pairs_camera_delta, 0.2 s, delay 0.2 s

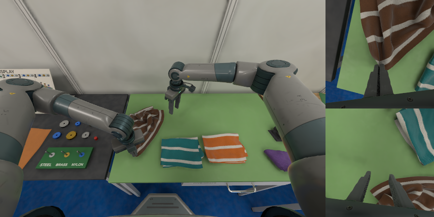R 69 5 743, 1 67 74, -63 58 -52, 50. L -148 233 627, 0 66 75, 90 -32 29, 3. Base. Head 0 48. Camera 1467, 0 -67 -75

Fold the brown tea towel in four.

R: position x=-25 y=-5 z=+25 rotation rx=+0.2 ry=-12.0 rz=-13.1 | L: position x=+0 y=+0 z=+0 grip=-3 | base forward=+0 left=+0 turn_left=+0.0
